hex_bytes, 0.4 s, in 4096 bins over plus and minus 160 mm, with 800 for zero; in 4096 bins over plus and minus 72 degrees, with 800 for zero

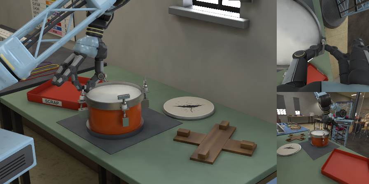R -207 581 1513, -23 92 -32, -84 -35 -41, 3, tips 0 -13 176, 30 103 173, 0 14 178, -30 96 176. Camera 1555, -1 37 93, 100 3 0

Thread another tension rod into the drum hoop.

8408497FA89F7527DAFFF800800800800800800800800800800800800
